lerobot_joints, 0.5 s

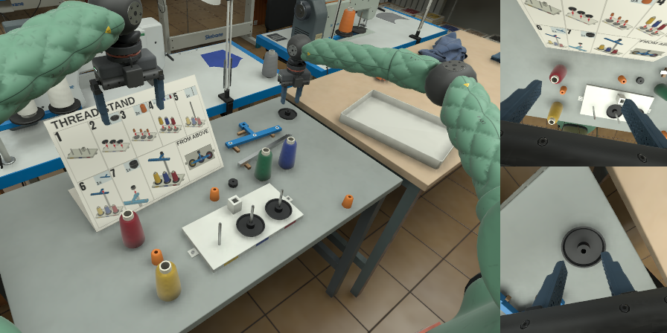R joints 99 46 -112 60 -76 80 -149, 970 -546 70, 0 1 -100, -34 -94 0, 48. L joints 109 35 -91 95 -74 98 -119, 795 111 329, 0 0 -100, 0 -100 0, 110. Torso joints 543. Base. Camera 164 304 745, 57 -48 -67, -59 -80 8
{"right_j1.pos": 99.3, "right_j2.pos": 46.0, "right_j3.pos": -111.8, "right_j4.pos": 59.6, "right_j5.pos": -76.5, "right_j6.pos": 80.1, "right_j7.pos": -148.7, "right_grip.pos": 43, "left_j1.pos": 109.0, "left_j2.pos": 35.3, "left_j3.pos": -91.2, "left_j4.pos": 94.9, "left_j5.pos": -74.1, "left_j6.pos": 98.1, "left_j7.pos": -119.4, "left_grip.pos": 100, "t1.pos": 543.4, "forward.pos": 0.0, "left.pos": 0.0, "turn_left.pos": 0.0}

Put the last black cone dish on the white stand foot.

{"right_j1.pos": 99.1, "right_j2.pos": 45.9, "right_j3.pos": -111.8, "right_j4.pos": 59.7, "right_j5.pos": -76.7, "right_j6.pos": 79.6, "right_j7.pos": -148.5, "right_grip.pos": 43, "left_j1.pos": 109.0, "left_j2.pos": 35.3, "left_j3.pos": -91.2, "left_j4.pos": 94.8, "left_j5.pos": -74.1, "left_j6.pos": 98.1, "left_j7.pos": -119.4, "left_grip.pos": 100, "t1.pos": 543.5, "forward.pos": 0.0, "left.pos": 0.0, "turn_left.pos": 0.0}
